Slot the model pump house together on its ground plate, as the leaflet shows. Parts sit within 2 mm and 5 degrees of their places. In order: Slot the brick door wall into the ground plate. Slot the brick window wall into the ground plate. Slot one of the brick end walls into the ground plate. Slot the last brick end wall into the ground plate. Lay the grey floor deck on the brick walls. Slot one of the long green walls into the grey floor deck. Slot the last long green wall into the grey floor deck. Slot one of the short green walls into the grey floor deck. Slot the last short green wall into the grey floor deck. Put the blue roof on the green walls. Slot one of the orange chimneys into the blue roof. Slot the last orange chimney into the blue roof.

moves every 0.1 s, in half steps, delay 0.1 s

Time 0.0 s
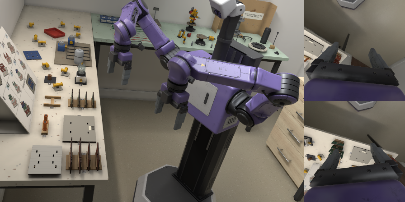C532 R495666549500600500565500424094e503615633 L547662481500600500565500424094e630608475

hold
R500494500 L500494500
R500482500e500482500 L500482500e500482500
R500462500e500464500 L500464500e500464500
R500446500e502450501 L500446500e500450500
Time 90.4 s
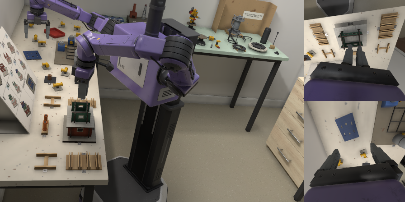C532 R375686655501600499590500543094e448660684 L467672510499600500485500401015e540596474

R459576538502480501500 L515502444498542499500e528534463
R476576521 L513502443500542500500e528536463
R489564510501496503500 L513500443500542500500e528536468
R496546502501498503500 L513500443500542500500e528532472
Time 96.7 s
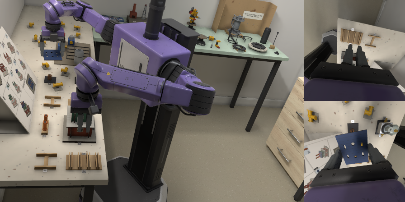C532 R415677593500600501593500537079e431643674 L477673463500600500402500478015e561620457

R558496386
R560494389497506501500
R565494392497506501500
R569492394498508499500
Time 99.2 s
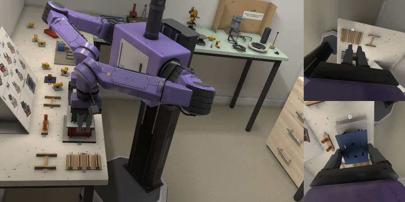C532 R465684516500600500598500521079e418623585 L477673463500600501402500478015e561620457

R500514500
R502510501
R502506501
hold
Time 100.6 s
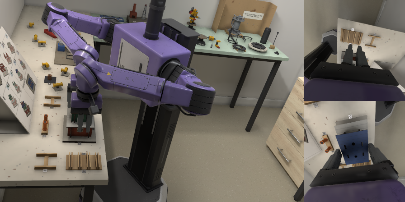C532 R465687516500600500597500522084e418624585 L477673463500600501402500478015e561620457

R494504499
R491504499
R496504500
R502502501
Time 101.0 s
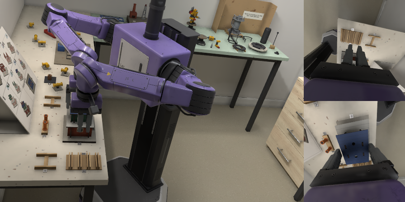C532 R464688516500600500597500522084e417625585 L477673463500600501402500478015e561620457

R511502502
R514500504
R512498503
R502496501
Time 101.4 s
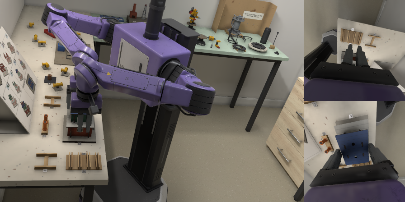C532 R466688516500600500597500522084e418625584 L477673463500600501402500478015e561620457

R497494498
R494494499e495506504
R498488499
R500480500
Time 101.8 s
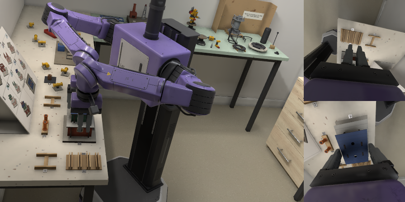C532 R465687516500600500597500522084e418625585 L477673463500600501402500478015e561620457

R502478501
hold
hold
hold
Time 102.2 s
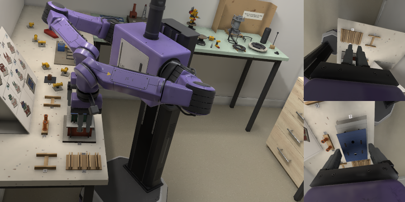C532 R465684516500600500597500522084e418623585 L477673463500600501402500478015e561620457

R479498492500500500460
R459494483500500500460
R427492471500502500460e489514510
R406490463500502500486e490518508
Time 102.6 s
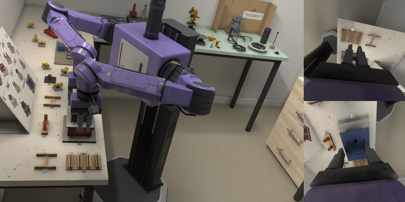C532 R461683514500600500597500522039e417624586 L477673463500600501402500478015e561620457

R396494460e491518507
R400500460e496520500
R412522465499500502500e495532493
R427548471
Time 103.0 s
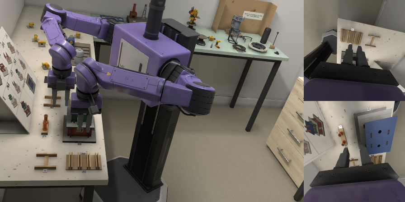C532 R442683507501600501598499521034e416628586 L477673463500600501402500478015e561620457

R449574480
R472590488
R491588495e497552494
R498574499
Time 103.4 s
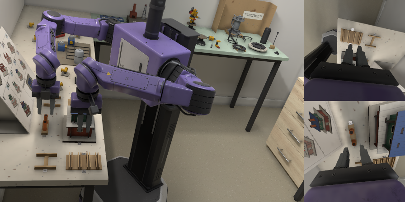C532 R434694503500600501598500521034e416634585 L477673463500600501402500478015e561620457

R500554500
R500534500
R502518501
R502506501
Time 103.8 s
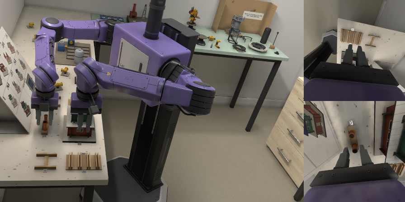C532 R433706503500600500598500521034e415641584 L477673463500600501402500478015e561620457

hold
hold
R500500500500500500466
hold
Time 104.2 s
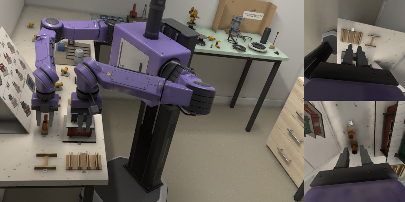C532 R434706503500600500598500521033e415641584 L477673463500600501402500478015e561620457

hold
hold
R500492500
R500480500
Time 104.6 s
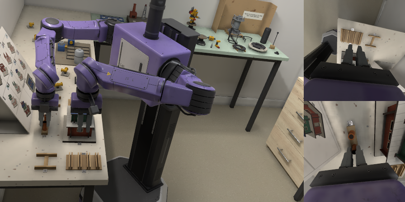C532 R433706503500600500598500521014e415641584 L477673463500600501402500478015e561620457

R502458501
R506434501e501470503
R516420505499500502500
R533418508499500506500
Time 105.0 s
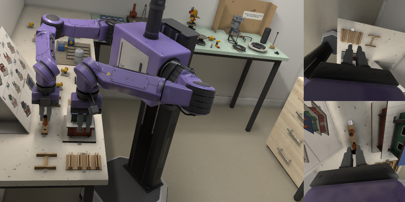C532 R435696503500600500598501521014e415636585 L477673463500600501402500478015e561620457

R551422511499500509500
R570428515497500512500e516440496
R579430519497500512500e521442492
R586432520498500515500e528440488
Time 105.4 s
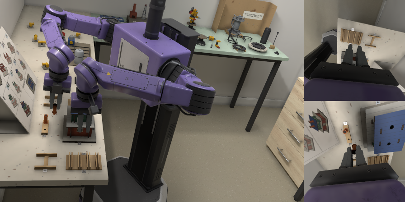C532 R444683505493600498597507521014e417627585 L477673463500600501402500478015e561620457

R584432519499500513500
R578438518497500512500
R570452515498500511500
R561472515498498511500e531462486
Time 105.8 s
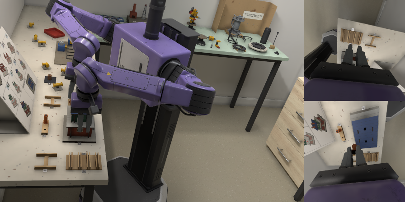C532 R459671509484599496596516521014e423615583 L477673463500600501402500478015e561620457

R548498512
R531528507500500504500
R515542502499500502500
R504538500
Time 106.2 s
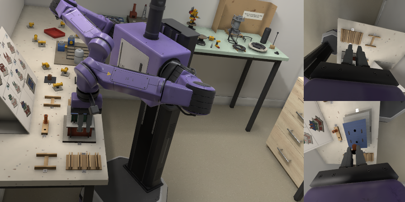C532 R468673511480598496595521521014e428611579 L477673463500600501402500478015e561620457

R500522500
R499510502
hold
hold
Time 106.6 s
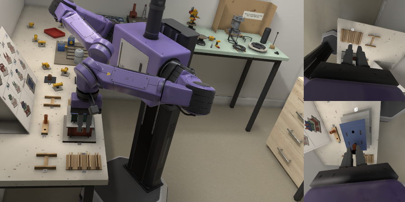C532 R468676511480598495595521522014e427612579 L477673463500600501402500478015e561620457

hold
R500506500e498508496
R500510500e496512495
R500512500
R500510500
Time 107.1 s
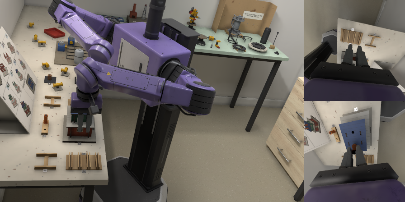C532 R468678511480598495595521521014e427614578 L477673463500600501402500478015e561620457

R502506501
R506502501
R508502502
hold
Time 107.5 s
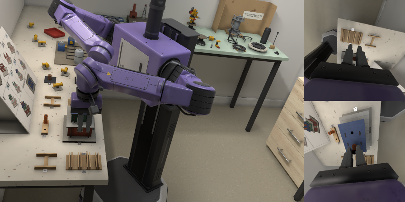C532 R468678511480598495595521521014e427614578 L477673463500600501402500478015e561620457

R500504500502500492500
R494506499504500481500
R489506498505500475500
R487506499506500474500
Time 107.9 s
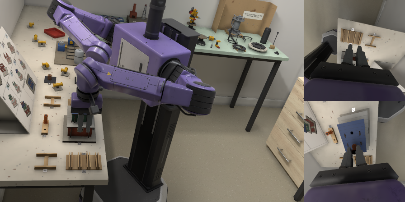C532 R468679511487599497597514522014e426616579 L477673463500600501402500478015e561620457

R489506498506500478500
R495506497502500485500
Re492518502
R500502500499500497500
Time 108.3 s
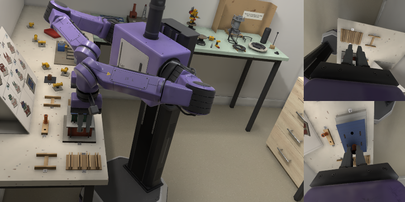C532 R466680510500600500598501522014e421621581 L477673463500600501402500478015e561620457

R500502500
hold
hold
R500502500502500501520
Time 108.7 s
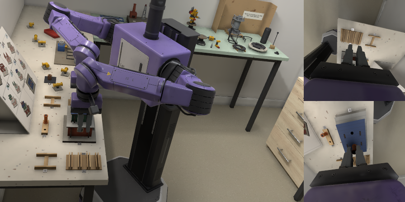C532 R466680510500600500598500522014e421622581 L477673464500600501402500478015e561620457

hold
hold
hold
R500490500
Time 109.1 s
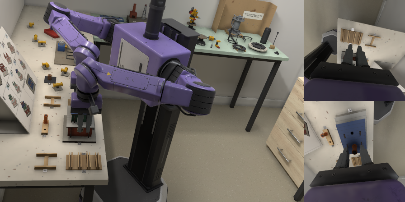C532 R466681510500600500598500522034e421622581 L477673463500600501402500478015e561620457

R500474500
R496452500
R487432502e505468515
R470438503e497476521
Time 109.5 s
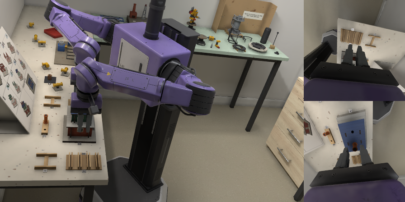C532 R466675510500600500598500522034e422619581 L477673463500600501402500478015e561620457

R447464508e486494529
R426502508e475514531
R416534509e467536532
R413554509500502500500
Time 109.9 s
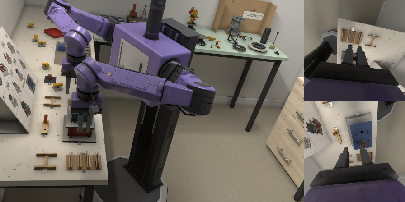C532 R454671512500600500598500522034e418619587 L477673463500600501402500478015e561620457

R411564510
R413572509
R421582509e474558529
R438590507e479562520
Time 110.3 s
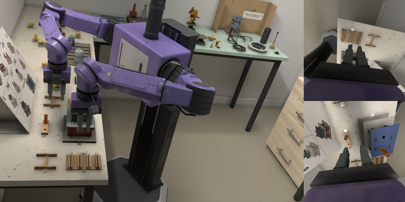C532 R439682513500600500598500521034e414626592 L477673463500600501402500478015e561620457

R456596504e485560514
R473590503e490552508
R487578502e496546500
R496558500
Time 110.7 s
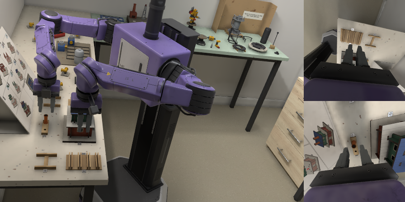C532 R431701514500600500598500521034e411639595 L477673463500600501402500478015e561620457

R500540500
R500524500
hold
hold
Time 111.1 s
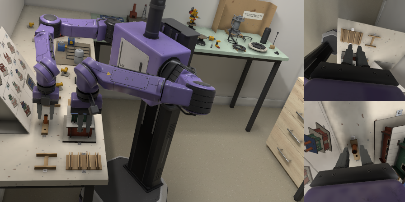C532 R431706514500600500598500521034e411642595 L477673463500600501402500478015e561619457

hold
R500498500500500500466
hold
hold
hold
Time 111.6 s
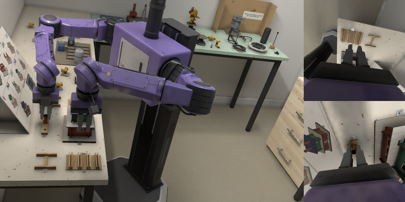C532 R431706514500600500598500521014e411642595 L477673463500600501402500478015e561619457

R502498501
R502486501
R502472501
R503446502
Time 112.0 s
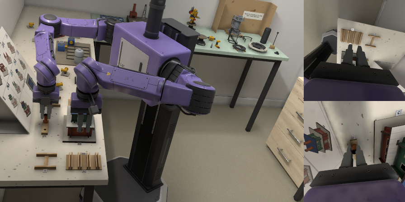C532 R431704514500600500598500521014e411640595 L477673463500600501402500478015e561619457

R510426503499500502500e501462505
R525418505500500504500e504454505
R542420508499500506500e509450496
R562424513498500511500e513442494
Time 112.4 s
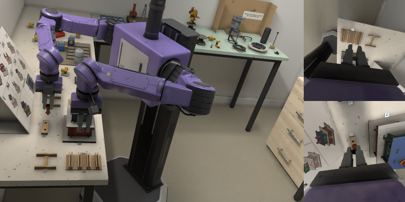C532 R435690515498600499598503521014e411632595 L477673463500600501402500478015e561620457

R574428516497498512500e518438490
R584432519498498515500e524432486
R586432520498500515500e529432482
R579436519497500512500
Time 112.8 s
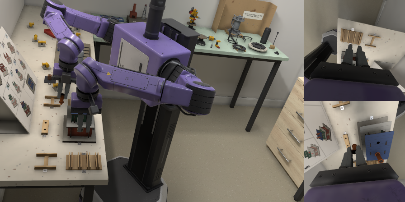C532 R450677518488599497597512522014e415620593 L477673463500600501402500478015e561620457

R572444516498500511500
R565462515498500511500
R557482513499500509500
R542514508499500506500e516492481
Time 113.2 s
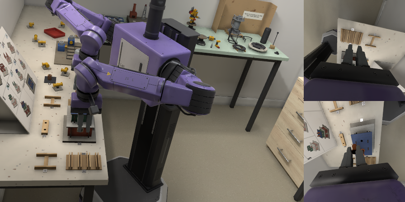C532 R461669521482598496596519521014e420611590 L477673463500600501402500478015e561620457

R523536504e500516484
R508542502
R500530500
R499516502
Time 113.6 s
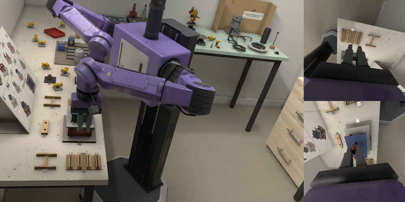C532 R465675521480598496596521521014e422611587 L477673463500600501402500478015e561620457

R502506501
hold
hold
hold
R497506501
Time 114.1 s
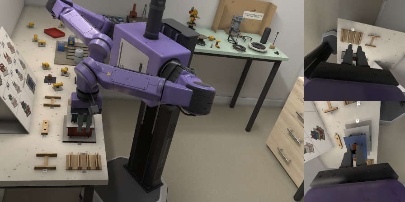C532 R465676521480598496596521521014e422612587 L477673463500600501402500478015e561620457

R499512502
R500514500
R500510500
R503506499
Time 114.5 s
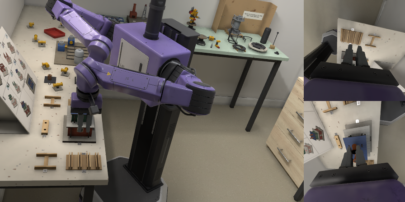C532 R465678521480598496596521521014e422613587 L477673463500600501402500478015e561620457

R506502501
hold
R506504501
R500504500501500491500
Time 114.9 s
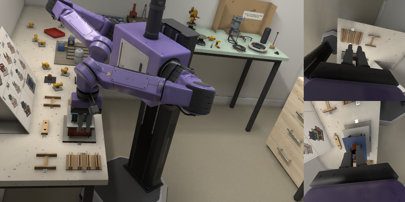C532 R466678522480598496596521521014e422613586 L477673463500600501402500478015e561620457

R496506500504500481500
R489506498505500475500
R487508499506500474500e473542519
R488506497505500480500
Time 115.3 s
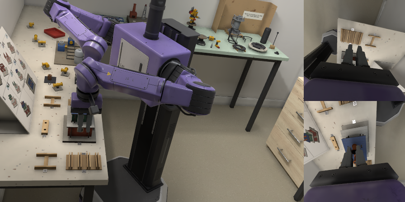C532 R465680521493600498597507522014e418618589 L477673463500600501402500478015e561620457

R494506499504500486500
hold
R501502498499500497500
hold
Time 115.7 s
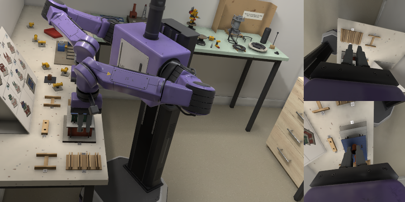C532 R464680521499600500598501522014e416621590 L477673464500600501402500478015e561620457

hold
hold
R500502500500500500540
R500502500500500500540
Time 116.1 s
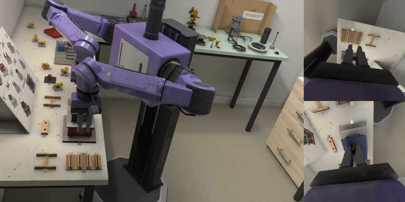C532 R464680521500600500598500522019e416622590 L477673464500600501402500478015e561620457

R500502500500500500540
R500502500500500500540
R500500500500500500535
hold
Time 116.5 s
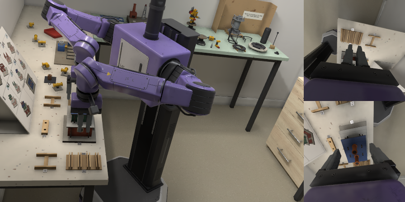C532 R464680521500600500598500522094e416622590 L477673463500600501402500478015e561620457

R500490500
R500476500
R500454504
R498432511e507464516
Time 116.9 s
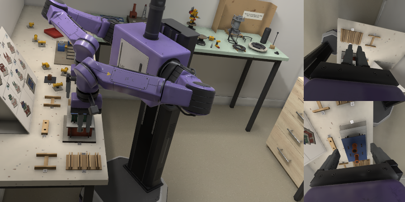C532 R464676521500600500598500522094e417619591 L477673463500600501402500478015e561620457

R494422526e502462532
R488424548e496464551
R482442571e489472570
R477464586e484484583
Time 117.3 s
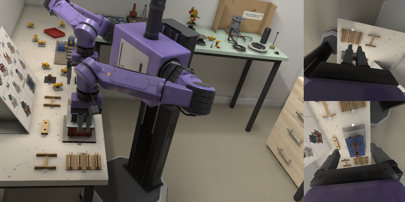C532 R462663529500600499598500522094e416613599 L477673463500600501402500478015e561620457

R477482586e481496584
R480494578e485502577
R483498560e491506559
R490500541
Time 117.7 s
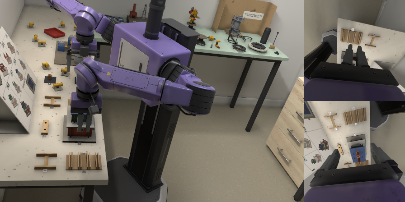C532 R458661542500600499598500522094e414612611 L477673464500600501402500478015e561620457

R494500522
R498500511
hold
hold
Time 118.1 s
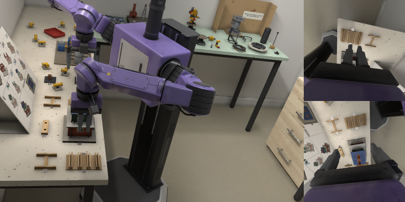C532 R457661546500600500598500522094e413613617 L477673463500600501402500478015e561620457

hold
hold
hold
hold
